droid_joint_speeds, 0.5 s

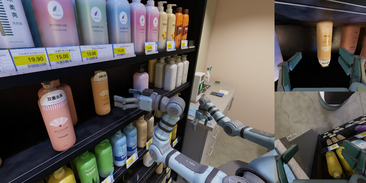R joints 68 0 46 0 -114 0, 552 -212 927, 0 0 -100, 0 100 0, 120. L joints 74 18 122 -24 -107 -2, 457 424 1357, 76 66 0, -66 76 0, 107. Torso joints 305. Camera -61 560 1598, 86 -34 -39, -37 -93 -1

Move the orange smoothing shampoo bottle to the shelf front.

[0.00, 0.00, 0.01, 0.00, 0.00, 0.00, 0.00, -0.03, 0.04, -0.18, -0.07, 0.18, 0.09, 0.11, 0.000]
